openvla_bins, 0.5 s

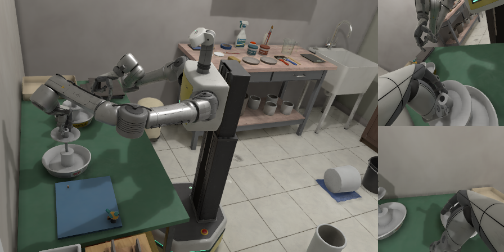R -455 -149 1605, -19 98 5, -98 -19 2, 46, tips 12 8 134, 16 93 135, 7 47 80, -11 43 71. L -534 18 1351, -14 84 52, -13 51 -85, 19, tips 15 -29 134, 27 -65 136, 7 -64 135, -12 -47 60. Base. Camera 1008, 15 -84 -53

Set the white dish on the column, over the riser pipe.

128 128 128 128 128 128 113 128 128 128 128 128 128 128 128 128 128 128 128 124 130 138 128 129 128 12 128 128 128 128 128 128 128 128 128 128 128 128 128 128 128
